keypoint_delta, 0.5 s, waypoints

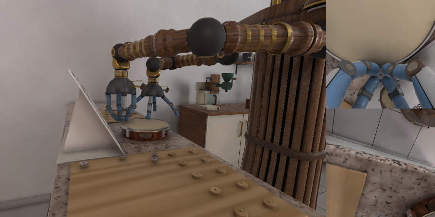R -55 212 1061, 0 100 -4, -7 -4 -100, 195, tips 0 -137 159, 138 0 162, 0 138 162, -138 0 162. L -184 184 856, 0 100 0, 41 0 -91, 14, tips 0 16 178, 17 0 178, 0 -17 177, -16 0 178. Base. Camera 1121, 1 16 99, 100 -3 0

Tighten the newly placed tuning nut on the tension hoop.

R500503497500492509501509509t500499500i500500500m501493505r499500500 L499500499478500516524500489t500493496i490500495m500509495r511499494 B500500500
